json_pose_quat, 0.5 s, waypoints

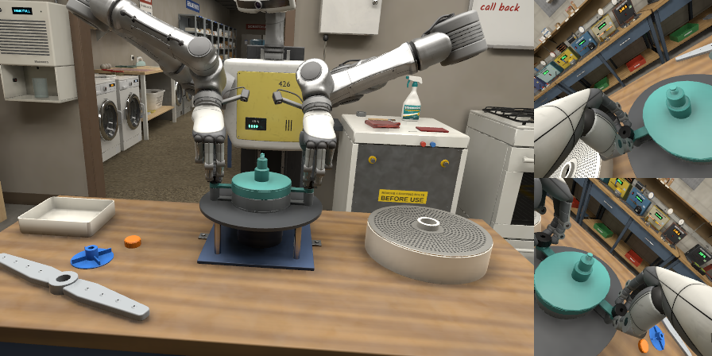R 551 -100 978, 0 -1 -100, 99 16 -1, 18, tips 16 32 134, 26 67 136, 6 66 135, -11 47 60. L 552 110 977, 0 -2 -100, -99 -16 0, 18, tips 15 -32 134, 27 -65 136, 6 -66 135, -11 -47 60. Base. Camera 1382 56 1245, -95 -5 -31, -6 100 4
{"right": {"position": [0.551, -0.100, 0.978], "rotation": [0.001, 0.647, 0.762, -0.005], "gripper": 0.018, "thumb": [0.016, 0.032, 0.134], "index": [0.026, 0.067, 0.136], "middle": [0.006, 0.066, 0.135], "ring": [-0.011, 0.047, 0.060]}, "left": {"position": [0.552, 0.110, 0.977], "rotation": [0.006, 0.761, -0.649, 0.005], "gripper": 0.018, "thumb": [0.015, -0.032, 0.134], "index": [0.027, -0.065, 0.136], "middle": [0.006, -0.066, 0.135], "ring": [-0.011, -0.047, 0.060]}, "base": [0.000, 0.000, 0.000]}

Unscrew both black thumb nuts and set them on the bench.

{"right": {"position": [0.551, -0.100, 0.979], "rotation": [-0.002, 0.448, 0.894, 0.001], "gripper": 0.003, "thumb": [0.016, 0.051, 0.128], "index": [0.024, 0.054, 0.131], "middle": [0.006, 0.057, 0.131], "ring": [-0.012, 0.046, 0.060]}, "left": {"position": [0.551, 0.111, 0.978], "rotation": [-0.001, 0.895, -0.446, -0.001], "gripper": 0.003, "thumb": [0.017, -0.053, 0.127], "index": [0.024, -0.053, 0.131], "middle": [0.006, -0.058, 0.131], "ring": [-0.012, -0.046, 0.060]}}
